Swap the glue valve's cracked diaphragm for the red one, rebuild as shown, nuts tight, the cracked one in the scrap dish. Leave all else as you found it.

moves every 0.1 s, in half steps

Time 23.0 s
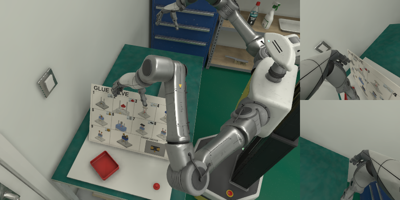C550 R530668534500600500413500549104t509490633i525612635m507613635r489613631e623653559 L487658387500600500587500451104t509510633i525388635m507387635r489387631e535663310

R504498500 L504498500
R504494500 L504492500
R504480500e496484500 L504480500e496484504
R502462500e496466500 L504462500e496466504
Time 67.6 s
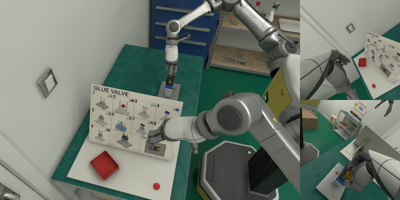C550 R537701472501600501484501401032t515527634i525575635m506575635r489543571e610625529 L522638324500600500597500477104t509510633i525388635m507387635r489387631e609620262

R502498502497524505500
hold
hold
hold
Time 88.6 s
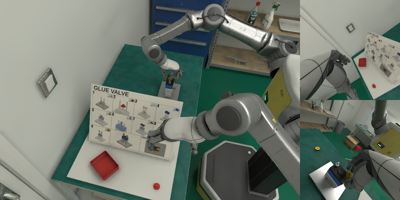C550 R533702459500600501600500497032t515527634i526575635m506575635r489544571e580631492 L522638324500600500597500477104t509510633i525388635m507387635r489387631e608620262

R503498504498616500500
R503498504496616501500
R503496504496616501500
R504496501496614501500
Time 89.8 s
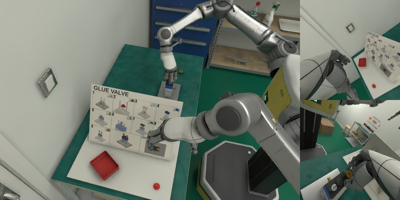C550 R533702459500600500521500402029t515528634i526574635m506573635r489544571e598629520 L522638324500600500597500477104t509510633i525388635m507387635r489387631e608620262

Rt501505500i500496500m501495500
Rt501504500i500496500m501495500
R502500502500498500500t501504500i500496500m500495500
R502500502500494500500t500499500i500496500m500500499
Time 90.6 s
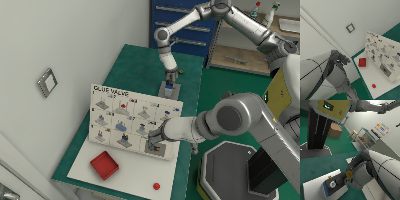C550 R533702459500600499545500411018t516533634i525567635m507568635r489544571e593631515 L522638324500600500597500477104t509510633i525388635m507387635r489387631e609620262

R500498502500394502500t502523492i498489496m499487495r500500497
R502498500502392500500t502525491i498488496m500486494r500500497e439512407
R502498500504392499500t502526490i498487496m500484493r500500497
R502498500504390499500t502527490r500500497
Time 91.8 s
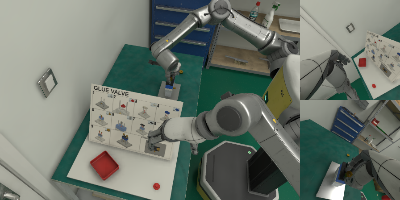C550 R533702459500600499536501593016t516534634i525565635m507567635r489546560e583619487 L522638324500600500597500477104t509510633i525388635m507387635r489387631e608620262

R502498502502394500500t502528490
R502498502502392502500t502528490
R502498502500392502500t502528490i499490497
R503498504498392500500t502528489e548478565
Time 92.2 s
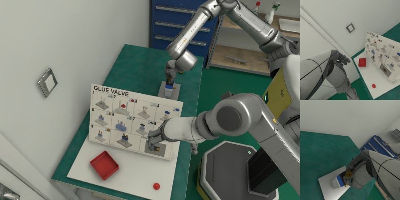C550 R533702458500600500460500592016t516534634i525565634m507567635r489546561e590611495 L522638324500600500597500477104t509510633i525388635m507387635r489387631e608620262

R503498504498392500500t501528489
R502498502498394500500t501529489i498491497
R502498502498394500500t501529489
R504498501498394500500t501528489e557522586
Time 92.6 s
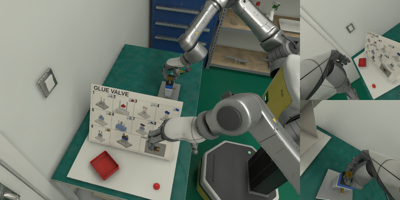C550 R533702458501600501407500538016t516534634i526565635m507567635r489546561e602610512 L522638324500600500597500477104t509510633i525388635m507387635r489387631e608620262

R505498503498400500500t501528489
R505498503498406500500t501528489
R503498504496432501500t501528489
R501498504496468503500t501527490m499484493
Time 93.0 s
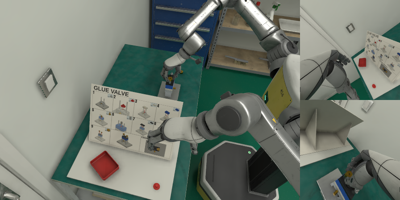C550 R534702458500600502403500475016t516534634i526565635m507567635r489546561e610617525 L522638324500600500597500477104t509510633i525388635m507387635r489387631e608620262

R500498502496492501500t501527490
Rt501527490
Rt501527490
Rt500519494i499494498m499488495r500501499
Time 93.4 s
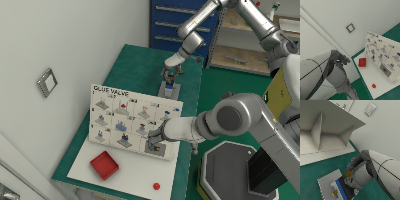C550 R533702458500600500404500471016t516534634i526565635m507567635r489546561e611618526 L522638324500600500597500477104t509510633i525388635m507387635r489387631e608620262

R502498502498504500500t500509498i499497499m499494498
R502498502500506500500t500501500i499500500m500499500r500499500
R502498502500512500500t500500499i500501500m500501500r500499501
R502498502500520500500
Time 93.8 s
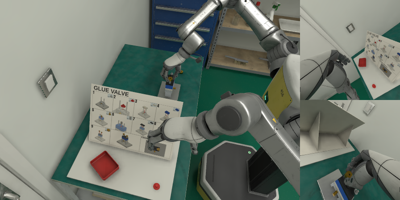C550 R533702458500600500403500475019t515532635i525567635m507568636r489546560e611617525 L522638324500600500597500477104t509510633i525388635m507387635r489387631e608620262

R504500501500546500500t500500499i500501500m500501500
R504500501500578500500i500502500m500501500e464460441
R502498500500602500500t499495500i500505499m500505499r500500501
R500496500502610500500i500507499m500506499r500498505
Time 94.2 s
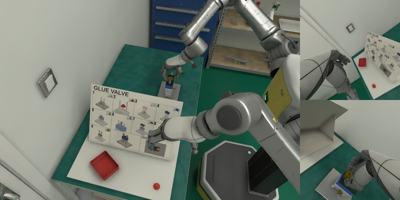C550 R534702458500600499403500523023t515531634i526570635m507570636r489546561e605611516 L522638324500600500597500477104t509510633i525388635m507387635r489387631e608620262

R500496500502610500500i500506500r500499506e435482404
R502498502502610500500i500503501r500499506
R502498502502612500500r500499506
R504500499504610497500
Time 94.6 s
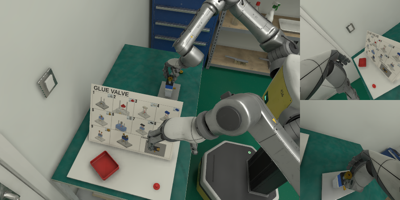C550 R533701459499600498448501585032t515527634i526575635m507575635r489544568e593609499 L522638324500600500597500477104t509510633i525388635m507387635r489387631e608620262

R504500499502610498500
R504500499502610498500r500500501e453536439
R502500502500610498500
R502500500500610498500
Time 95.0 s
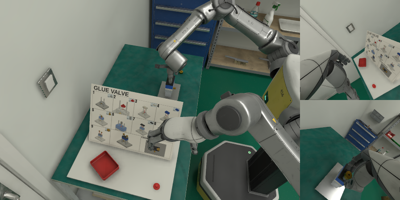C550 R533701458499600500523501597032t515527634i526575635m507575635r489543571e584616487 L522638324500600500597500477104t509510633i525388635m507387635r489387631e608620262

R502500502500610498500
R504500501500610500500m500499500
R504500501500608500500
R502500502498608500500e489548516
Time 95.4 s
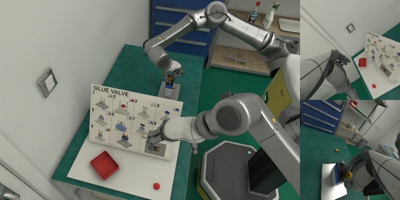C550 R533701459499600501585500553032t515527634i526575635m507575635r489543571e580626486 L522638324500600500597500477104t509510633i525388635m507387635r489387631e608620262

R502500502496610501500
R502498502496610501500
R503500504498610498500
R503498504498610498500e528514566
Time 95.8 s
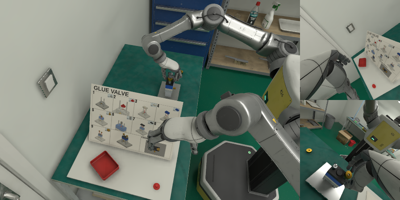C550 R533701459499600501598501478032t515527634i526575635m507575635r489543571e581633496 L522638324500600500597500477104t509510633i525388635m507387635r489387631e608620262

R502498502496610501500
R504498501496612503500
R504498501496612501500
R502496502496612501500e567482580
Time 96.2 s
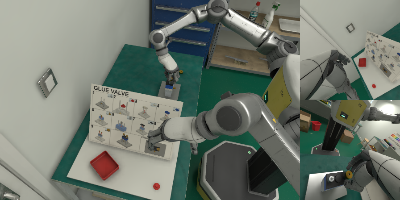C550 R533702459500600502554502416032t515527634i526575635m507575635r489543571e591631512 L522638324500600500597500477104t509510633i525388635m507387635r489387631e609620262

R502496502496610503500
R502496502496610503500
R502496502494584503500
R502496502496542503500
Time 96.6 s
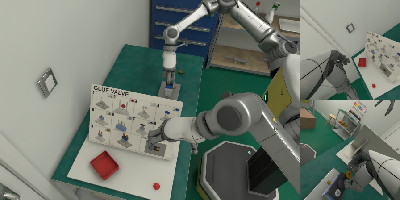C550 R533701459501600501485501401032t515527634i526575635m507575635r489543571e604624524 L522638324500600500597500477104t509510633i525388635m507387635r489387631e609620262

hold
R500498500498500502500
R502498500
R504498501t500499500
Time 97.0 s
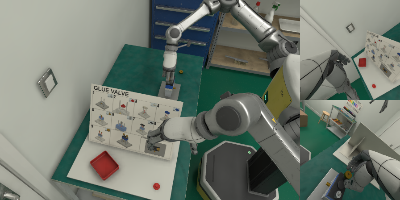C550 R533701459500600500480500402032t515527634i526575635m507575635r489543571e605624525 L522638324500600500597500477104t509510633i525388635m507387635r489387631e608620262

Rt500502501i500496500m500497501
Rt500503501i500495500m500496501
Rt501504500i500495500m500495500
Rt501506500i500495500m500494500
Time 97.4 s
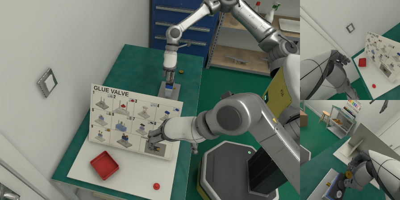C550 R533701459500600500480500402025t515529635i526570635m507571636r489543571e606624525 L522638324500600500597500477104t509510633i525388635m507387635r489387631e608620262

R502498502500498500500t501505500i500495500m500494500
R502498502500496500500i500495500m500495500
R502498502500488500500t500501499i499498499m500498499e488502490
R502500502500476500500t501508498i499496499m500496498r500500499
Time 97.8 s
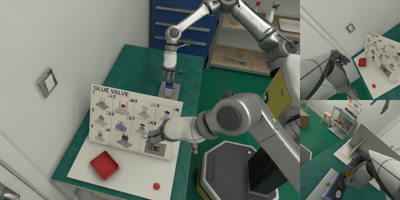C550 R533701459500600500484500401019t515532635i526568636m507567636r489543571e605624524 L522638324500600500597500477104t509510633i525388635m507387635r489387631e609620262

R502500502500452500500t501515496i498493498m499494497r500500497
R502498502500420500500t502518495i499491497m499492497
R504498501500398500500t501516495i499490497r500500497
R504498499502392500500t501517495i499488497m500491497r500500497
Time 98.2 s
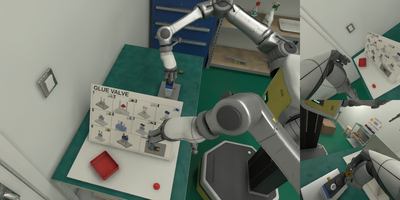C550 R533701459499600499534500406016t516534634i526568636m506566635r489543568e596630517 L522638324500600500597500477104t509510633i525388635m507387635r489387631e609620262

R504498499502390500500t501516495m500491496r500500497
R504498499502390500500t501516495r500500497e433516406
R504498501502390500500t501517495r500501497
R502498502504390499500t501517495m500492497r500501497
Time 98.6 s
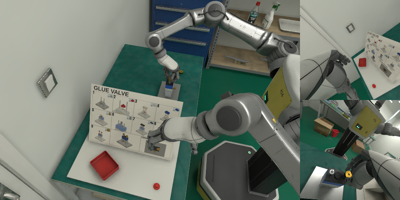C550 R533701458499600498590500457016t516533634i527567636m506565635r489544564e584633501 L522638324500600500597500477104t509510633i525388635m507387635r489387631e609620262

R502498502504392501500t501517495r500501497
R502498502504392501500t501517495r500501498
R503498504504390501500t501517494i497490496e488468443
R503498504504390501500t501517494r500501499
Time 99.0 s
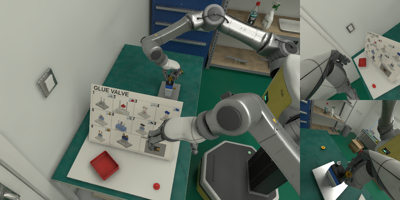C550 R533701458500600499595501532016t516533634i526567636m507565636r489545561e579629489 L522638324500600500597500477104t509510633i525388635m507387635r489387631e608620262

R503498504502390502500t501517494r500502499
R501498504502392500500t501518495m500493497e513454483
R500496502502392500500t501517495
R500496502502392502500t501517495i499490497
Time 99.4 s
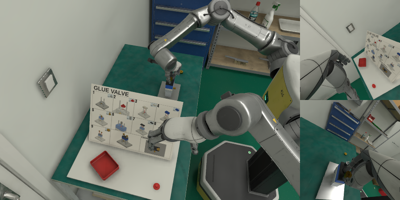C550 R533701458500600500544500590016t516533634i525567635m507565635r489547560e582619486 L522638324500600500597500477104t509510633i525388635m507387635r489387631e608620262

R500498502500392502500t501518495
R500498502500392500500t501518495
R500496502500392500500t501518495e541464548
R500498502500392502500t501518495
